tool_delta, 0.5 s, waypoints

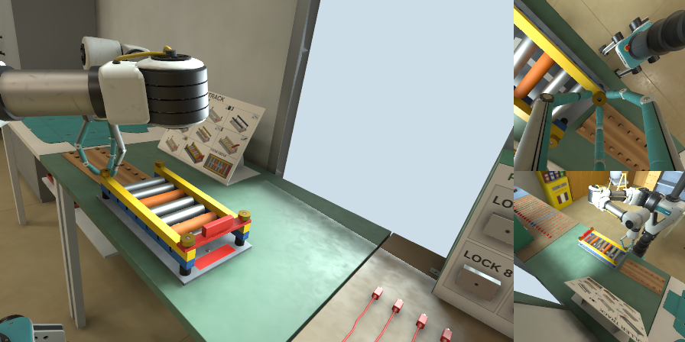R -354 363 723, 0 100 0, -89 0 45, 29, tips 0 -22 198, 18 12 199, -17 10 199. Base. Camera 453, 6 38 92, 99 -16 0

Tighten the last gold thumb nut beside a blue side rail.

R500500500500499358502t500501500i502501500m498501500
